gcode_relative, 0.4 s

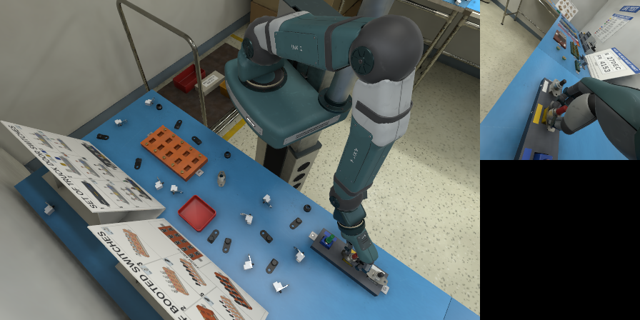R 32 506 56, 3 3 -100, -7 100 3, 17, tips 15 30 124, 24 62 125, 6 62 126. Base. Camera 420 512 870, -27 -46 -85, -88 47 2

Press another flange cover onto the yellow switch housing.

G91 G1 X0.0 Y0.0 Z0.0 A0.0 B0.0 C0.0 S23.2
M100 (thumb) -0.4 -7.8 1.3
M100 (index) -0.4 5.0 0.7
M100 (middle) -0.2 5.5 1.1
